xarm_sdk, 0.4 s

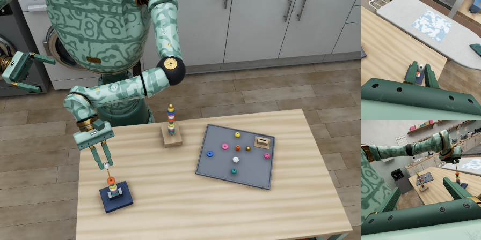R 345 -83 317, 2 100 -7, 99 -3 -14, 110. L 581 213 234, 51 46 -73, 67 -74 0, 20. Base. Camera 1075 565 1204, -59 -14 -80, -23 97 0
right.set_servo_cartesian([344.7, -82.5, 317.1, -117.1, -81.0, 25.5])
right.set_gripper_position(850)
left.set_servo_cartesian([580.5, 213.3, 233.7, 179.9, -43.4, 42.0])
left.set_gripper_position(154)
base.move(0.0, 0.0, 0.0)

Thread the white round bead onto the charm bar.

right.set_servo_cartesian([344.4, -82.6, 317.2, -117.2, -81.1, 25.5])
left.set_servo_cartesian([585.5, 217.4, 214.2, 179.8, -43.5, 41.9])
left.set_gripper_position(136)
base.move(0.3, -0.1, 0.0)
